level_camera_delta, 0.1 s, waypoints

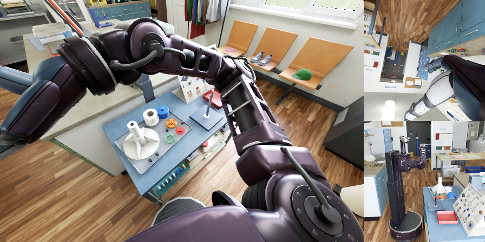R -218 65 67, -81 -47 -36, -10 72 -69, 81, tips 13 -11 103, 20 89 104, 5 90 105, -8 33 56, -18 33 50. Base. Head -22 51. Camera 1422, 0 78 62, 100 0 0

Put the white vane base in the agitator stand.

R482495647349503466500t500500500i500500500m500500500r500500501l500500500 B500499500 E503499
